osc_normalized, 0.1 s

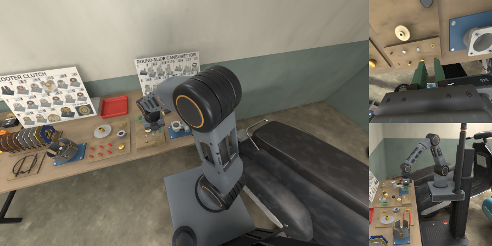R 405 179 93, 0 -1 -100, -3 -100 1, 19. Base. Head -17 54. Camera 10 145 650, 57 -17 -80, -29 -96 0

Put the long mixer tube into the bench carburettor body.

[-0.009, 0.114, -0.040, 0.000, 0.000, 0.000, 0.61, 0.000, 0.000, 0.000, 0.000, 0.000]
